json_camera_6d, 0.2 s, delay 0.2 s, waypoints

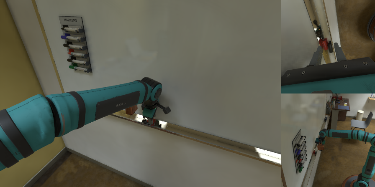R 62 134 734, 11 68 72, -37 70 -61, 36. Camera 1432, 1 -86 -52
{"arm": {"position": [0.062, 0.134, 0.734], "rotation": [0.921, 0.204, -0.332, -0.374, 0.701, -0.607], "gripper": 0.036}}

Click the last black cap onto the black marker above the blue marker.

{"arm": {"position": [0.062, 0.149, 0.737], "rotation": [0.921, 0.205, -0.331, -0.374, 0.704, -0.603], "gripper": 0.036}}
